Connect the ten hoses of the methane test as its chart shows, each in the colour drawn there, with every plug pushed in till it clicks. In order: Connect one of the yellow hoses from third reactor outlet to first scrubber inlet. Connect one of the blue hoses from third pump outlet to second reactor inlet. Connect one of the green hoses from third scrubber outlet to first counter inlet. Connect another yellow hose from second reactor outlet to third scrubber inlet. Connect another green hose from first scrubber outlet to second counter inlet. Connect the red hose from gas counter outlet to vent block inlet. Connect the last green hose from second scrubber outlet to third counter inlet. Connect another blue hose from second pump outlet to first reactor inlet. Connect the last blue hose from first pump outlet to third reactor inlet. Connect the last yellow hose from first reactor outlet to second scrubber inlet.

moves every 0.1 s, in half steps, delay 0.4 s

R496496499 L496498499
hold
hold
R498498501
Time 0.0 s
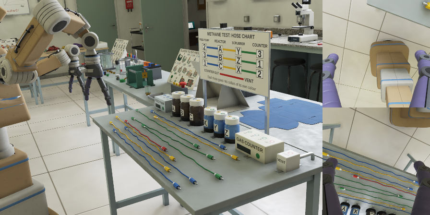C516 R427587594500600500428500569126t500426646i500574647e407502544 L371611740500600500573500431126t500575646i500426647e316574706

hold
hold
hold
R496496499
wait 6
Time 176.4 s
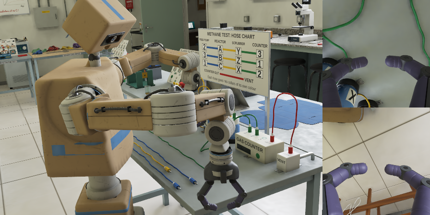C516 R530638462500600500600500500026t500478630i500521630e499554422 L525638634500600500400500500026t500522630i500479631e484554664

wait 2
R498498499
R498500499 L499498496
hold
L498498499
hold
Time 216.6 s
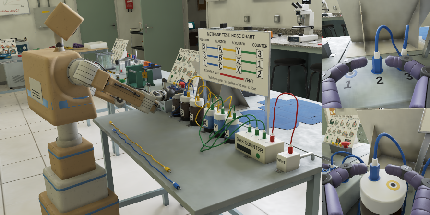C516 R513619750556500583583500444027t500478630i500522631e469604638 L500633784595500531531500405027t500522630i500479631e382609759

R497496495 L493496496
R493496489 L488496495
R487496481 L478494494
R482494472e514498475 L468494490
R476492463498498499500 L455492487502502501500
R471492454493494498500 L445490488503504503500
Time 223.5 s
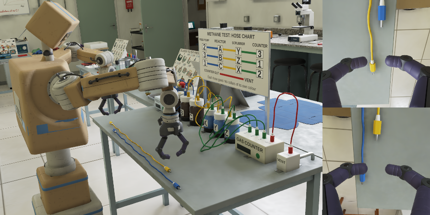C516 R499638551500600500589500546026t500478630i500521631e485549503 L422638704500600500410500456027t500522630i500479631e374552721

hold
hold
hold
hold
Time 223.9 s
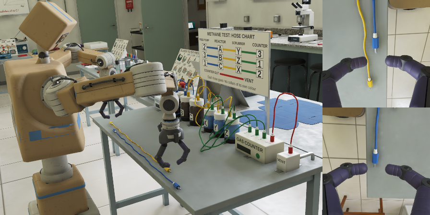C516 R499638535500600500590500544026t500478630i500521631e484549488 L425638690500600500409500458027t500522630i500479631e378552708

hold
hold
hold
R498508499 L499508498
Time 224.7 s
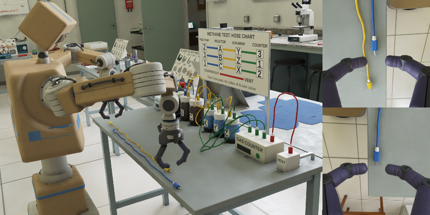C516 R499638535500600500590500544026t500478630i500521631e484549487 L425639689500600500409500458027t500522630i500479631e378552707

R499544498 L501544498
R499536498 L498536499
R498526499 L498526499501500498500
R498516499 L498516499
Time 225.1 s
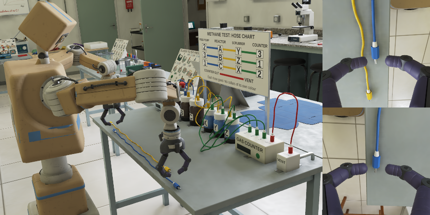C516 R499648534500600500590501544026t500478630i500521631e485554488 L425649689499600500409499458027t500522630i500479631e381554707

R498508501 L498508499
hold
L498500499
R498498499
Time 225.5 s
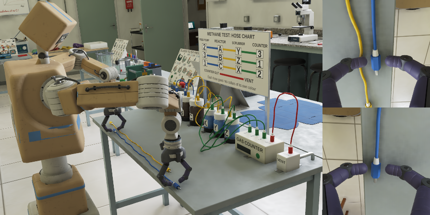C516 R499656534500600500590500544026t500478630i500521631e486559490 L426656689500600500409500458027t500522630i500479631e383559707

hold
Li500501500
hold
R499496498
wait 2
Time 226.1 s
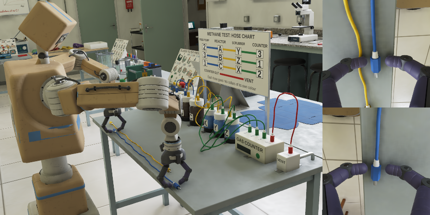C516 R499657534500600500590500544026t500478630i500521631e486560490 L426657689500600500409500458027t500522630i500478631e383560707

R498496499
hold
R498498499
Rt500505500i500495500 Lt500495500i500505500
R498498499500502500500
Ri500495500 Li500505500
Rt500503500i500495500 Lt500497500i500505500
Ri500495500 Li500505500
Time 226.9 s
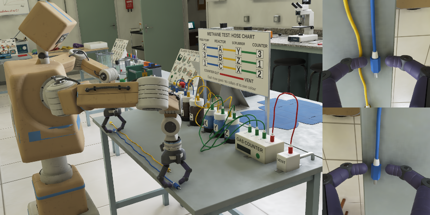C516 R499657534500600500590500544026t500478630i500521631e486560489 L426657689500600500409500458027t500522630i500479631e383560707

Rt500502500i500495500 Lt500497500i500505500
Rt500503500i500495500 Lt500497500i500505500
Rt500504500i500495500 Lt500496500i500505501
Rt500499500i500499500 Lt500497498i500505498
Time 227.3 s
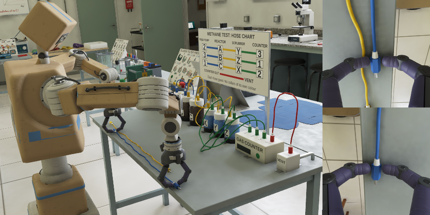C516 R499657534500600500590500543016t500483630i500516631e486560489 L426657689500600500409500458017t500517630i500484630e383560707

Rt500502498i500495497 Li500506497
Rt500503497i500493496 Lt500496497
Rt500504498 Li500506497
Rt500504498
Rt500505498i500493497
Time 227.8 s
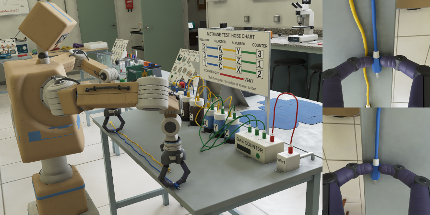C516 R499657534500600500590500543009t500486631i500512632e486560489 L426657689500600500409500458010t500514631i500487631e383560707

Ri500492496
Rt500506497i500491495
R498494501 L498496499
R497490503502500499500t500507496i500489494 L499490498498500499500
R495480505506500498500 L503480495497498495500
R496468509510502497500t500508496i500488493 L506468490495496491500
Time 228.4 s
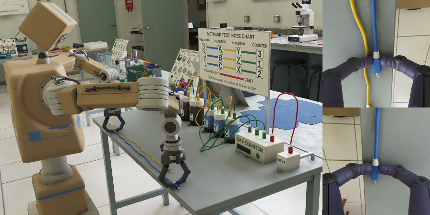C516 R499657534500600500590500543008t500486630i500511631e486560489 L426657689500600500409500458009t500514630i500488630e383560707

R495462514516502498500e488484472 L513458486492492486500t500496498i500507497
R499458521522502498500t500509495i500486492e485484467 L519456485489488480500i500508496
R503458526528504497500 L527458484485486475500
R504462530532504496500t500510494i500485491 L531462485483486474500t500494497i500510495
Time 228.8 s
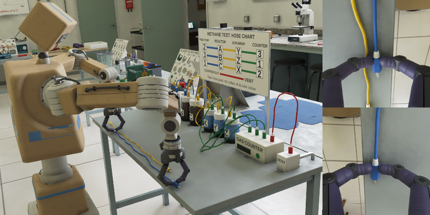C516 R499655535500600502590499543008t500486630i500511631e486559488 L426655688502600499410501457009t500513630i500488630e381559707

R506468529534504495500i500484490 L534466487482484472500
R508468529534504497500 L536468486482484470500t500493496i500511494
R508468529534504497500t500511493i500483489 L538468486482484470500
R508468529534504495500 L536468486483484469500t500492496i500513493
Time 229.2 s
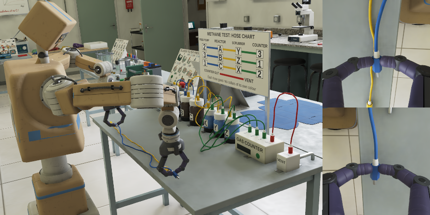C516 R499647539503598517591490540008t500486630i500511631e482556480 L431647685516598492414510450008t500514630i500489630e373557709

R506468529534504495500t500512492i500481488 L534468487483486469500t500491495i500514492
R506468529534504495500 L535466484482486470500
R508468529534504495500t500513491i500480486 L535468484482484470500t500490494i500515491
R508468531536504496500 L535470484482484470500
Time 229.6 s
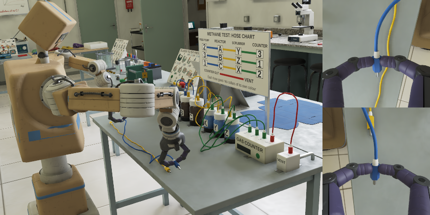C516 R501640547507591541592478533008t500486630i500511631e476559470 L440640682538591482424520438008t500513630i500489631e363560711

R506468531536504496500t500514490i500479485 L535470484482484470500t500489494i500517490
R506468529534506495500 L537468484483484469500
R508470529534506495500t500515490i500478484 L538468486483484467500t500489493i500518488
R508470529534506495500 L536470486483486469500
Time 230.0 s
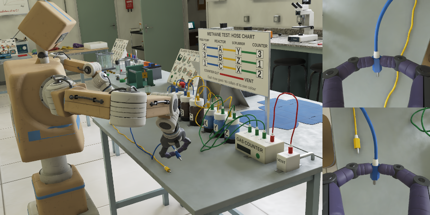C516 R503633554511578562592468524008t500486630i500511631e471562463 L448633678559577477437526427008t500513630i500489631e356563712

R508472529534510495500t500516489i500476482 L534472487484486471500t500488492i500520487
R509476527530514496500 L532476489485486475500
R510480520524520496500 L529480494487486481500t500487491i500521485
R509482518522528496500t500517488i500475481 L529482499490486484500
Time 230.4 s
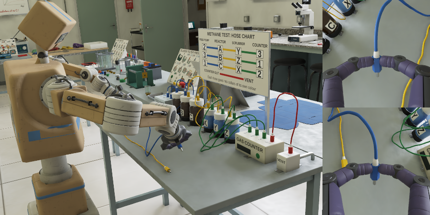C516 R506626561516559579591460511008t500486630i500511631e468565460 L457626675577559476453528417008t500513630i500489631e353567712

R511484518520532499500i500474480 L527484501492488486500t500486490i500522484
R511486518520532499500 L527486501493488488500
R510486516520534499500e521522525 L527486501493488488500t500485490i500523483
R512486515518534499500t500518487i500473479 L527486501493488488500t500484489i500524482
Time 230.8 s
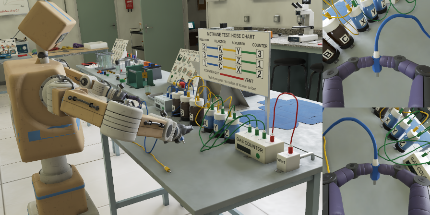C516 R508621567527541587590457493008t500486630i500511631e467569459 L465621673588542479467525409008t500513630i500489631e355571711

R513486517518534499500 L528486503493488488500
R511486518518534499500 L528486503493488488500i500525481e531516494
R511486518518534499500 L527486501493488489500e533514493
R513484517518534497500 L527486501493488489500t500483487i500526479e531518492
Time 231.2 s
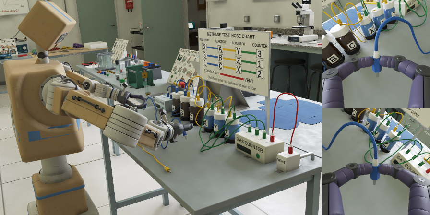C516 R512618571548528583585459465007t500486630i500510631e469573463 L472618674593532485478522405008t500513630i500489631e359575711

R513484517518534497500 L525486502493488488500e531518492
R513484519518534499500 L527486501493486488500e532522489
R514486521518534499500e490596594 L527484501493486488500
R512484522518536497500e468608598 L527484501493488488500
